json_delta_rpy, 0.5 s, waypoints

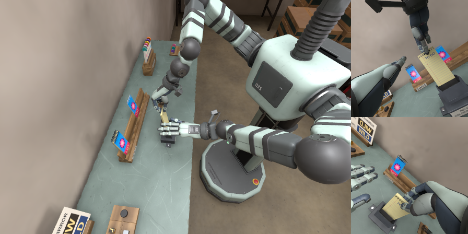R 515 -147 195, -3 27 -96, 87 -47 -16, 1, tips 13 32 105, 20 46 105, 5 46 105, -8 33 48. L 493 -40 158, 34 -43 -83, -83 28 -49, 25, tips 47 -87 62, 22 -120 81, 3 -129 86, -15 -122 82. Base. Camera 648 300 758, -24 -55 -80, -92 40 0

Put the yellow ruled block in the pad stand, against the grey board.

{"right": {"position": {"x": -6.3, "y": 3.9, "z": -30.1}, "rotation": {"roll": 0.1, "pitch": -0.1, "yaw": 0.0}, "grip": 0.00, "thumb": {"thumb_x": 0.4, "thumb_y": 7.5, "thumb_z": -2.6}, "index": {"index_x": -0.5, "index_y": -3.8, "index_z": -1.5}, "middle": {"middle_x": 0.4, "middle_y": -3.9, "middle_z": -2.0}, "ring": {"ring_x": 0.0, "ring_y": -0.1, "ring_z": 0.0}}, "left": {"position": {"x": 0.1, "y": -0.1, "z": 0.0}, "thumb": {"thumb_x": -0.1, "thumb_y": -0.3, "thumb_z": 0.1}, "index": {"index_x": -0.1, "index_y": 0.0, "index_z": 0.0}, "middle": {"middle_x": 0.1, "middle_y": 0.7, "middle_z": 0.8}, "ring": {"ring_x": -0.3, "ring_y": -0.4, "ring_z": -0.6}}, "base": {"forward": -0.1, "left": 0.1, "turn_left": 0.0}}
